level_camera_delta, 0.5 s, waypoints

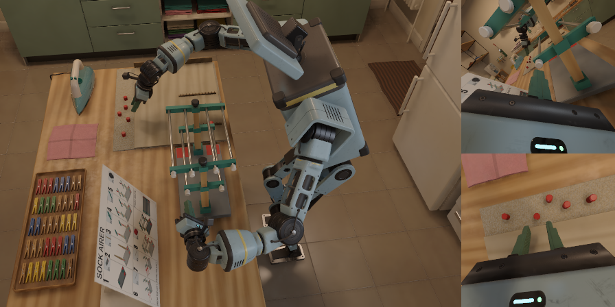R -403 1301 1395, -47 88 -7, -14 0 99, 32. L -124 1226 827, -22 7 97, 64 76 9, 0. Base. Camera 1384, 1 76 65, 100 -2 0

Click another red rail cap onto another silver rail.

R467564491500500501500 B500500500
